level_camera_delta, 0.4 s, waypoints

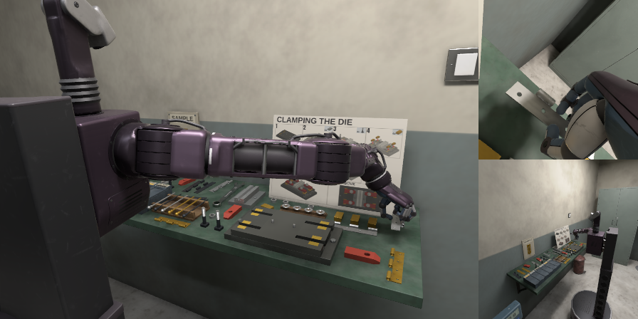R 406 423 735, 0 100 0, 91 0 -42, 9, tips 15 24 91, 15 52 92, 6 38 53, -9 36 47, -18 35 43. Base. Camera 469, -1 29 96, 100 5 0

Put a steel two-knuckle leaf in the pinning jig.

R421459526500447500491t500506497i501493497m500499500r500500500l501499500 B500500500
